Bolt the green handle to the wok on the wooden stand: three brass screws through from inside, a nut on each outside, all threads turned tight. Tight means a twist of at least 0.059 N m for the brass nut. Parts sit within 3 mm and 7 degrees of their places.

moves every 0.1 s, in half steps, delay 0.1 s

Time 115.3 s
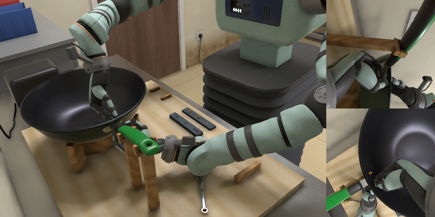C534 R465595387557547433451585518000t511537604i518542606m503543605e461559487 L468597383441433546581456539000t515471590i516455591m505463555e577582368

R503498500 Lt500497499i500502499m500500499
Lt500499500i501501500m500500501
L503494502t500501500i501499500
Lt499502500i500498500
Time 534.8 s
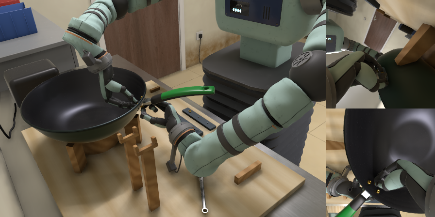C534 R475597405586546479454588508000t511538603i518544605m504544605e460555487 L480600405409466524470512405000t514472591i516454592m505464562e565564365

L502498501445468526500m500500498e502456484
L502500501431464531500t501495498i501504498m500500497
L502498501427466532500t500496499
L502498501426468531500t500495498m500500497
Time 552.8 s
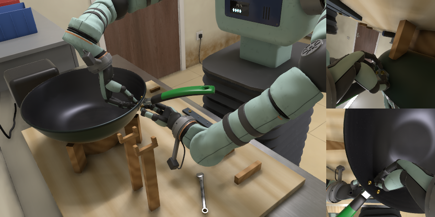C534 R475597405586546479454588508000t511538603i518544605m504544605e460555487 L480599404410461521484486402008t515476591i519447592m505464557e567557362

L504498501539522482500i497500500m500500504
L504498501513506493500
hold
Li499500500m500500501
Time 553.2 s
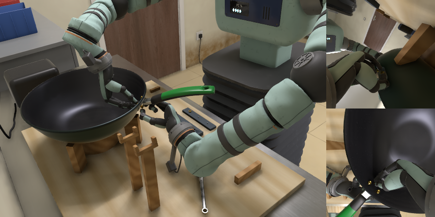C534 R475597405586546479454588508000t512538603i518544605m504544605e460555487 L480600404409467524471512405006t515474591i515447592m505464562e566564365

hold
hold
hold
hold
hold
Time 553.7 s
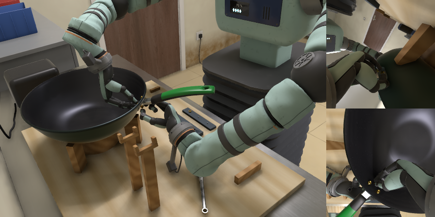C534 R475597405586546479454588508000t511538603i518544605m504544605e460555487 L480600404409467524471512405006t515473591i515447592m505464562e566564365

hold
hold
L503496502t499499500i500502500
Lt500496500i501505500
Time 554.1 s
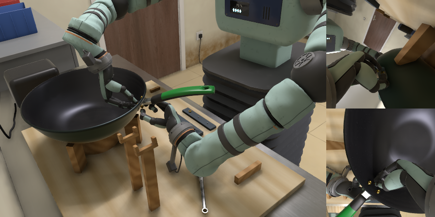C534 R475597405586546479454588508000t511538603i518544605m504544605e460555487 L480600404409467524471512405006t515473591i515447592m505464562e566564365

Lt500496500
L504496501t500496500i501505500
Lt500497500i501505500
L504496501495498504500t500502500i500505500
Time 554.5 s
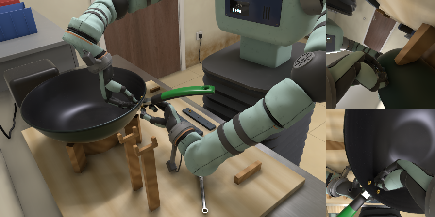C534 R475597405586546479454588508000t511538603i518544605m504544605e460555487 L480600404409467524471512405000t515470591i516452592m505464562e566564364

L503498502471484515500t500500499i500502499
L500498503445470526500t500497497i500503497m500500499e501458486
L502498501433464532500m500500498
L502498501427464532500t500495498i500504498m500500497
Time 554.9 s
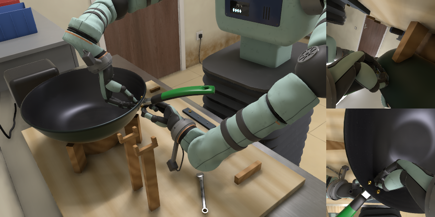C534 R475597405586546479454588508000t511538603i518544605m504544605e460555487 L480600405410460520486481403000t515471590i516454591m505464562e567557361

L502498501426468531500t501494498i501505498
L502498501430472529500m500500497
L502496501457484517500t501493497i501506497
L502496501485494506500
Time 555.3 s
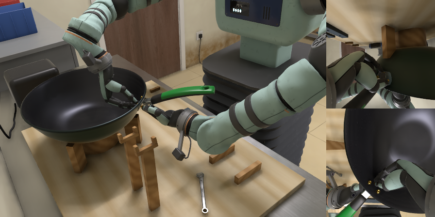C534 R475597405586546479454588508000t511538603i518544605m504544605e460555487 L480600405415452522514438422000t515471591i516454592m505464559e570553359

L502496501t500492496i501507496m500500498
hold
Lt500493497i501506497
L503494500t500498499i500502499m500500501
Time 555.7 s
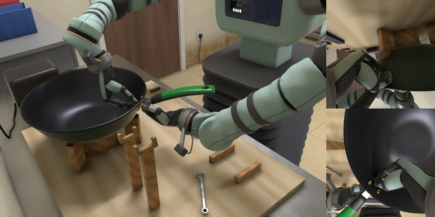C534 R475597405586546479454588508000t511538603i518544605m504544605e460555487 L480600405416452523518434427000t515471591i516454592m505464556e570552359

Lt500501500i500499500
Lt500502500i500499500
L503494500504502498500t500503500i500498500
L503494500531514489500t500504500i500497500e486500509
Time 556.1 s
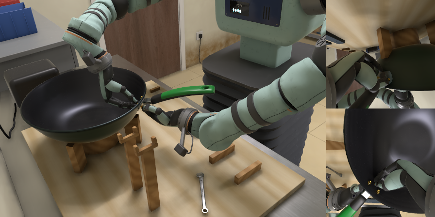C534 R475597405586546479454588508000t511538603i518544605m504544605e460555487 L480600405416452523518434427000t516471590i516453592m505464557e571552359

L502494501561524476500t499505500i499496500
L502494501571532469500t500503500i499496500
L503496500573536468500t499500500i499496500m500500501
L504498498570536468500i500498500m500500502
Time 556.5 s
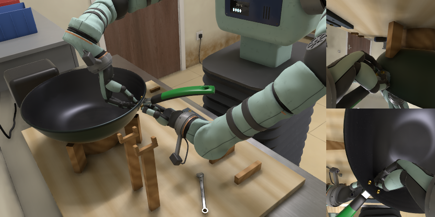C534 R475597405586546479454588508000t511538603i518544605m504544605e460555487 L480599404412457520496465406007t515475590i515449592m505464557e568555361

L504498498564534469500m500500504
L504496501540522480500
Lm500500503
L503498500503502500500
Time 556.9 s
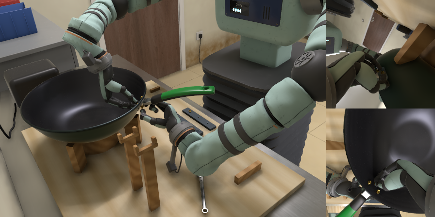C534 R475597405586546479454588508000t511538603i518544605m504544605e460555487 L480600404409467524471512405006t515474590i515447592m505464561e566564365

hold
hold
hold
hold
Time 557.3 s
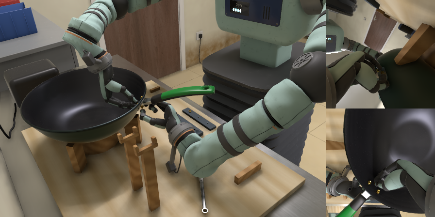C534 R475597405586546479454588508000t511538603i518544605m504544605e460555487 L480600404409466524470512405006t515474590i515447592m505464562e566564365

hold
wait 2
L504496501
hold
hold
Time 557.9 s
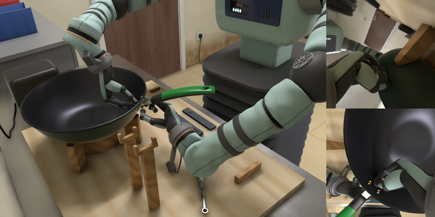C534 R475597405586546479454588508000t511538603i518544605m504544605e460555487 L480600404409466524470512405006t515474590i515447592m505464562e566564365

hold
L503496502t500497500i500504500
Lt500496500i500505500
L503496502t500496500i501505500
Lt500497500i501505500
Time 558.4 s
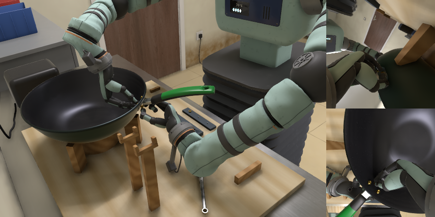C534 R475597405586546479454588508000t511538603i518544605m504544605e460555487 L480600404409466524470512405002t515471590i515450592m505464562e566564365

Lt499500500i501505500
L504496501495496504500t500503500i500505499
L502496501471482515500t500499499i500502498
L502498501445468526500t501496498i501503497m500500498
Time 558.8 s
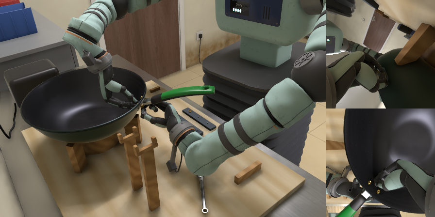C534 R475597405586546479454588508000t511538603i518544605m504544605e460555487 L480600405409465523473507404000t514472591i516454592m505464562e566564365

L502498501431464531500i501503498e506452482
L502498501427466532500i501505498m500500497
L500498500426468531500t500495499
L500498500431470528500t500495498i501506497m500500497
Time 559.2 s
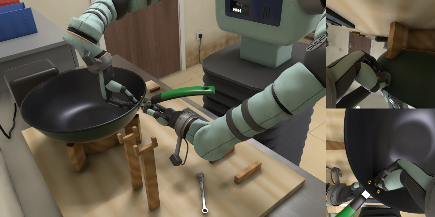C534 R475597405586546479454588508000t511538603i518544605m504544605e460555487 L480600405414454521507449415000t515471590i516454592m505464559e569553360

L502498501457484517500t500495498
L502496501485496506500
Lt500493497i501508496m500500498
L502496501499500502500t500492496i501508495m500500498
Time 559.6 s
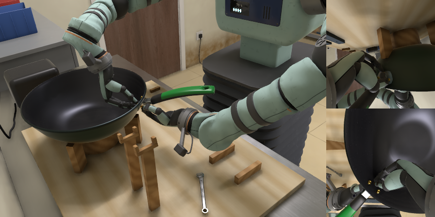C534 R475597405586546479454588508000t511538603i518544605m504544605e460555487 L480600405415452523517434427000t516471590i517454592m505464557e570552359

Lt500491496i501509495m500500498
Lm500500498
Lt500493497i500507496
L502492501t501497498i502503498m500500501
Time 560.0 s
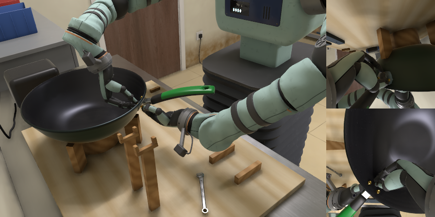C534 R475597405586546479454588508000t511538603i518544605m504544605e460555487 L480600405416452523518434427000t515471591i516455592m505464555e570552359

L503492500t501500500i502500500
Lt500502500i500499500
L500494500504502498500t500503500i501498500
L502494501533512487500t500504500i501497500
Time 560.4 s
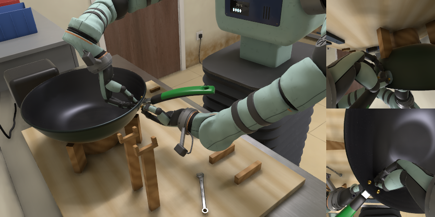C534 R475597405586546479454588508000t512538603i518544605m504544605e460555487 L480600405416452523517435426000t516471590i518454592m505464556e570552359

L502494501561524476500t499505500i500494500
L503496500570532471500
L504496498571534466500t499500500i498496500m500500502
L504496498571536466500m500500504
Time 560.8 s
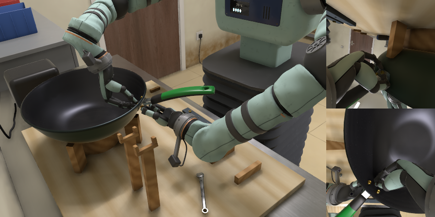C534 R475597405586547479454588508000t512538603i518544605m504544605e460555487 L480599404411458520492471404007t516476590i518448592m505464556e568556361

L504496501566536470500m500500505
L504498501539524482500i498500500m500500504
L504498501515508494500
hold
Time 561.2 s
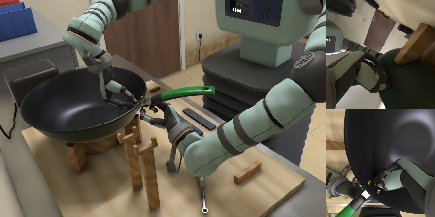C534 R475597405586546479454588508000t512538603i518544605m504544605e460555487 L480600404409466525470511405006t515474590i516447592m505464561e566564365

Li499500500m500500501
L503496500
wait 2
Lt499497500i500504500
L503496502t499496500i500505500
Li501505500
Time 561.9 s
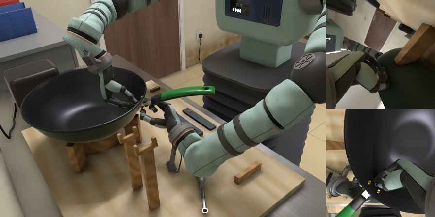C534 R475597405586546479454588508000t512538603i518544605m504544605e460555487 L480600404409466524470513405005t515474590i515448592m505464562e566565365

Lt500497500i501505500
Li501505500
L503496502495498504500t500503500i500505499
L503496502469482514500t500500499i500502498e497472490
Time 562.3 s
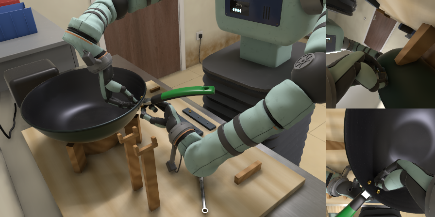C534 R475597405586546479454588508000t511538603i518544605m504544605e460555487 L480600405409466524470512405000t514470591i516454592m505464562e566564365

L502496501444468527500t501497498i501503498m500500498
L502498501431464531500i501502498
L502498501428464531500t500495499i500503499m500500497
L502500501426468531500
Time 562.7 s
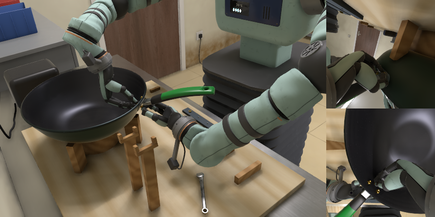C534 R475597405586546479454588508000t512538603i518544605m504544605e460555487 L480599405411459519491474404000t515471590i516454591m505464561e568557361

L502498501430472529500t500495498i500504498m500500498
L502496501457484517500t501495498i501505498m500500498
L502496501485496506500
Lt500494497i501506497m500500498
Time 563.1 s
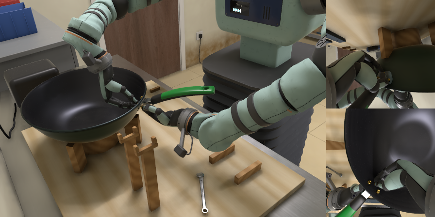C534 R475597405586546479454588508000t511538603i518544605m504544605e460555487 L480600405415452523517435426000t515471590i516454592m505464558e571553359

hold
Li501505497
L502494501t500498499i501502499
Lt500501500i500499500m500500501
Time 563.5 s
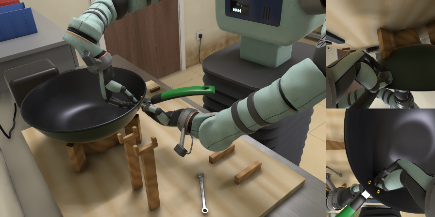C534 R475597405586547479454588508000t511538603i518544605m504544605e460555487 L480600405416452523517434427000t516471590i516454592m505464557e571553359

L500494500499498502500t500502500
L501494498504500498500t500503500i500498500
L503494500531512486500t499504500i499497500e484498508
L502494501559526475500t499505500i499496500
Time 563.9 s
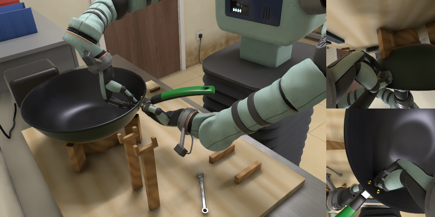C534 R475597405586547479454588508000t511538603i518544605m504544605e460555487 L480600404415452522515438423002t516472590i516452592m505464557e570552359

L502494501570532471500t500502500i499496500
L503496500571534469500i500496500m500500501
L504496498573536468500t500499501m500500503
L506496499566536470500i500499500m500500504
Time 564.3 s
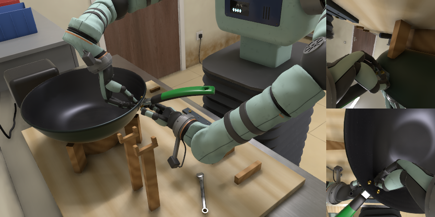C534 R475597405586546479454588508000t511538603i518544605m504544605e460555487 L480599404411460520488478403007t516475590i515448592m505464558e567557362

L504498501539524482500t499499500
L504498501513508493500
Lm500500501
L503496500
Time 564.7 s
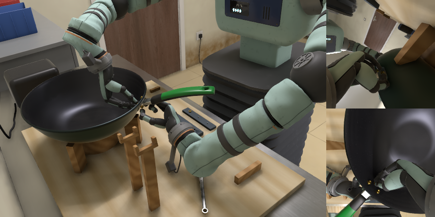C534 R475597405586546479454588508000t511538603i518544605m504544605e460555487 L480600404409467525470512405006t515474591i515447592m505464561e566564365

hold
Lt500497500i500504500
L503496502t500496500i501505500
L504496505i501505500
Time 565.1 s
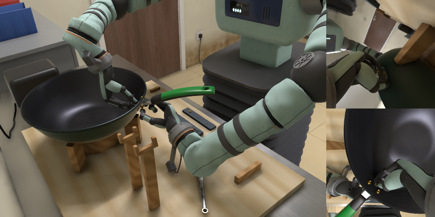C534 R475597405586546479454588508000t511538603i518544605m504544605e460555487 L480599404409467524470512405004t515473590i515449592m505464562e566564365

Lt500497500i501505500
Lt500502500i500505500
Li500505500
L503496500491494506500t500498498i500502498
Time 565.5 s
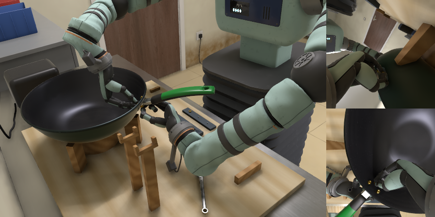C534 R475597405586546479454588508000t511538603i518544605m504544605e460555487 L480599405409467524470512405000t515472591i516454592m505464562e566564365

L502498501465480519500t500495498i500502497m500500499
L502498501441468528500t500494498i501504497m500500498
L502498501431464531500i501505498m500500497e506454482
L502498501428466531500i501506497
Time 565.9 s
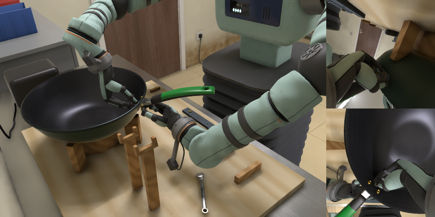C534 R475597405586546479454588508000t511538603i518544605m504544605e460555487 L480600405411460520488479403000t515471590i516454592m506464561e567559362

L502498501426468531500t500494498i501507497m500500497
L502498501434472527500t501493497
L502496501462486516500t501492497i502508496m500500497
Li502508495
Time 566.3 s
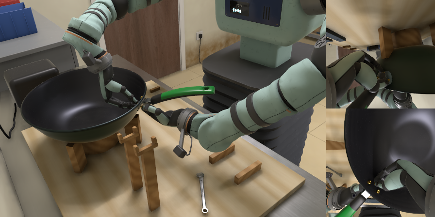C534 R475597405586546479454588508000t511538603i518544605m504544605e460555487 L480600405415452523517435425000t516471590i515454592m506464557e570553359

Lt500491496i502509494m500500498
L502496501i500510494m500500498
Lt500494497i500507496m500500499
L502494501t500498499i502502499m500500501
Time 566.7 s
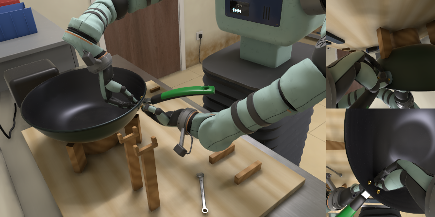C534 R475597405586546479454588508000t511538603i518544605m504544605e460555487 L480600405416452523517434427000t516471591i515454592m506464555e571553359

L503492500t500501500i502500500
Lt500502500i501498500
L500494500508502496500t500503500i501498500
L502494501537514485500t499504501i500497500
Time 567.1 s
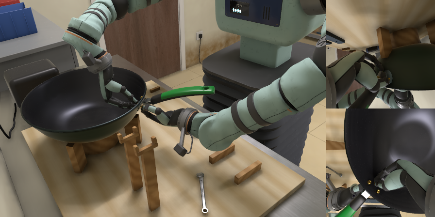C534 R475597405586546479454588508000t511538603i518544605m504544605e460555487 L480600405416452523517435426000t517471590i518453592m506464556e571552358

L503494500562526475500t499506501i501496500
L503496500572534469500t499504501i500496500
L504498501573536468500t500501500i500498500
L506498499571536466500t500498500i499498500m500500502
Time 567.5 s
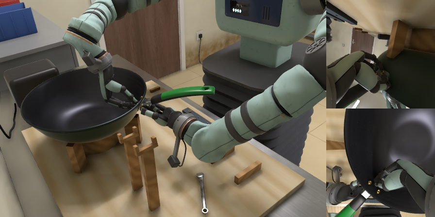C534 R475597405586547479454588508000t511538603i518544605m504544605e460555487 L479599404411459520490474404008t516476591i518449593m506464556e568556361

L504496498562532472500t499498499i498499499m500500504
L503496500535520484500i498499499m500500505
hold
Li498500500
